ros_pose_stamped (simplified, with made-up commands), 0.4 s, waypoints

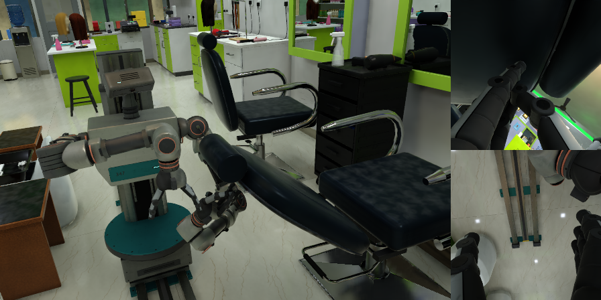R 557 63 655, 0 0 -100, 0 100 0, 126, tips 0 -75 145, 23 74 147, 0 74 147, -23 74 147. L 527 250 660, 38 56 74, -7 -77 63, 0, tips 0 -25 136, 23 -9 156, 0 -33 156, -23 -9 156. Base. Camera 1526 -62 1261, -88 28 -39, 32 94 -6
right_pose: {position: {x: 0.5575, y: 0.0627, z: 0.6547}, orientation: {x: 0.000, y: -1.000, z: 0.000, w: 0.000}}
right_gripper: {position: 0.1261}
right_thumb: {thumb_x: 0.0000, thumb_y: -0.0753, thumb_z: 0.1451}
right_index: {index_x: 0.0230, index_y: 0.0736, index_z: 0.1467}
right_middle: {middle_x: 0.0000, middle_y: 0.0736, middle_z: 0.1467}
right_ring: {ring_x: -0.0230, ring_y: 0.0736, ring_z: 0.1467}
left_pose: {position: {x: 0.5272, y: 0.2500, z: 0.6598}, orientation: {x: 0.170, y: 0.322, z: 0.927, w: 0.096}}
left_gripper: {position: 0.0000}
left_thumb: {thumb_x: 0.0000, thumb_y: -0.0248, thumb_z: 0.1364}
left_index: {index_x: 0.0230, index_y: -0.0093, index_z: 0.1555}
left_middle: {middle_x: 0.0000, middle_y: -0.0333, middle_z: 0.1562}
left_ring: {ring_x: -0.0230, ring_y: -0.0093, ring_z: 0.1555}
base: {forward: 0.0000, left: 0.0000, turn_left: 0.000}

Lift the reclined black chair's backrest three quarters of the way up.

right_pose: {position: {x: 0.5574, y: 0.0628, z: 0.6545}, orientation: {x: 0.000, y: -1.000, z: 0.000, w: 0.000}}
left_pose: {position: {x: 0.5263, y: 0.2628, z: 0.6758}, orientation: {x: 0.170, y: 0.324, z: 0.926, w: 0.096}}
left_thumb: {thumb_x: 0.0000, thumb_y: -0.0308, thumb_z: 0.1307}
left_index: {index_x: 0.0230, index_y: -0.0088, index_z: 0.1558}
left_middle: {middle_x: 0.0000, middle_y: -0.0214, middle_z: 0.1551}
left_ring: {ring_x: -0.0230, ring_y: -0.0088, ring_z: 0.1558}
base: {forward: 0.0001, left: 0.0000, turn_left: 0.000}
